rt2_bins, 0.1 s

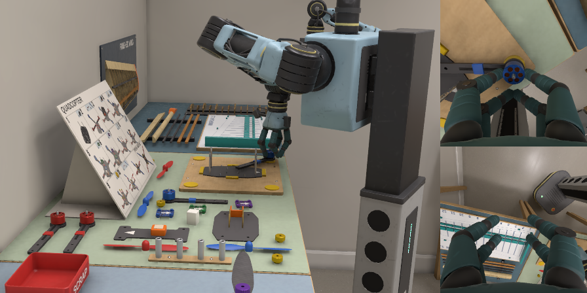R 326 -424 254, 0 0 -100, -70 71 0, 42, tips 19 -29 131, 19 29 131, -19 29 131, -19 -29 131. L 291 -96 41, 1 2 -100, -18 -98 -2, 25, tips 19 21 131, 19 -21 131, -19 -6 127, -19 5 127. Base. Camera -494 1422 509, 53 -81 -26, -84 -55 2

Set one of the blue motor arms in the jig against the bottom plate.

0 128 128 128 128 128 128 159 128 128 128 128 128 128 128 128 128 128 128 128 128 128 127 128 128 128 230 128 128 128 128 128 128 128 128 128 128 128 128 128 128 128
